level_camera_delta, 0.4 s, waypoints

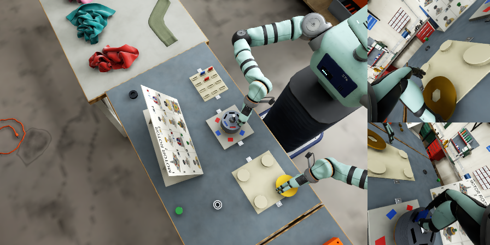R 218 1137 415, -11 99 6, -51 0 -86, 12, tips 13 22 104, 12 56 105, 6 38 53. L 432 1236 142, -7 100 -4, 87 8 49, 81, tips 13 22 96, 17 -101 97, 3 -102 98. Base. Camera 1279, -4 94 34, 100 4 0

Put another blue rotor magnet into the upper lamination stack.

R500506500501498498488t501511497i502490497m500500500 L500500500t500501501i500500500m500500500 B500500500
